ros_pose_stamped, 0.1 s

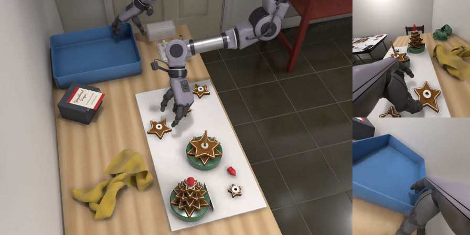R 622 41 52, 0 0 -100, 100 0 0, 96, tips 15 -12 123, 26 105 124, 5 106 125, -16 106 122, -40 102 103. L 473 515 70, 39 19 -90, 52 -85 5, 41, tips 15 -8 125, 24 -84 126, 5 -43 74, -11 -40 66, -27 -37 59. Base. Camera 486 1317 1062, -3 -62 -78, -100 5 -1
right_pose: {position: {x: 0.6216, y: 0.0407, z: 0.0523}, orientation: {x: 0.707, y: 0.707, z: 0.000, w: 0.001}}
right_gripper: {position: 0.0960}
right_thumb: {thumb_x: 0.0150, thumb_y: -0.0120, thumb_z: 0.1231}
right_index: {index_x: 0.0259, index_y: 0.1054, index_z: 0.1244}
right_middle: {middle_x: 0.0050, middle_y: 0.1063, middle_z: 0.1253}
right_ring: {ring_x: -0.0161, ring_y: 0.1061, ring_z: 0.1218}
right_little: {little_x: -0.0397, little_y: 0.1020, little_z: 0.1032}
left_pose: {position: {x: 0.4727, y: 0.5151, z: 0.0698}, orientation: {x: -0.937, y: -0.271, z: -0.218, w: 0.039}}
left_gripper: {position: 0.0410}
left_thumb: {thumb_x: 0.0147, thumb_y: -0.0075, thumb_z: 0.1247}
left_index: {index_x: 0.0238, index_y: -0.0839, index_z: 0.1257}
left_middle: {middle_x: 0.0050, middle_y: -0.0432, middle_z: 0.0738}
left_ring: {ring_x: -0.0113, ring_y: -0.0400, ring_z: 0.0661}
left_little: {little_x: -0.0270, little_y: -0.0372, little_z: 0.0592}
base: {forward: 0.0000, left: 0.0000, turn_left: 0.000}

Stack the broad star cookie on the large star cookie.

right_pose: {position: {x: 0.6212, y: 0.0410, z: 0.0522}, orientation: {x: 0.707, y: 0.707, z: 0.000, w: 0.000}}
right_ring: {ring_x: -0.0161, ring_y: 0.1062, ring_z: 0.1218}
left_pose: {position: {x: 0.4787, y: 0.5116, z: 0.0608}, orientation: {x: -0.939, y: -0.261, z: -0.223, w: 0.035}}
left_gripper: {position: 0.0404}
left_thumb: {thumb_x: 0.0144, thumb_y: -0.0078, thumb_z: 0.1247}
left_index: {index_x: 0.0238, index_y: -0.0846, index_z: 0.1257}
left_middle: {middle_x: 0.0050, middle_y: -0.0432, middle_z: 0.0739}
left_ring: {ring_x: -0.0115, ring_y: -0.0405, ring_z: 0.0658}
left_little: {little_x: -0.0272, little_y: -0.0372, little_z: 0.0592}
